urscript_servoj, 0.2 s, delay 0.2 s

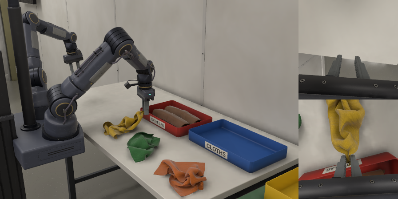R joints 11 38 25 98 -42 58 -132, 483 -173 880, 0 0 -100, 20 98 0, 10. L joints 59 22 28 85 -27 62 -114, 413 526 943, 9 0 -100, -100 -1 -9, 30. Torso joints 481. Base. Camera -383 -1539 1504, 52 79 -33, 83 -55 -2
servoj([0.1983, 0.6704, 0.4401, 1.7073, -0.7413, 1.0164, -2.3120]) # right
rq_move(231) # right
servoj([1.0220, 0.3859, 0.4929, 1.4800, -0.4769, 1.0746, -1.9892]) # left
rq_move(185) # left
set_torso([0.481])
set_base([0.000, 0.000, 0.0000])

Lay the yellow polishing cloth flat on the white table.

servoj([0.1455, 0.5985, 0.4368, 1.7219, -0.6653, 1.0686, -2.1261]) # right
rq_move(243) # right
set_base([0.000, 0.000, 0.0001])
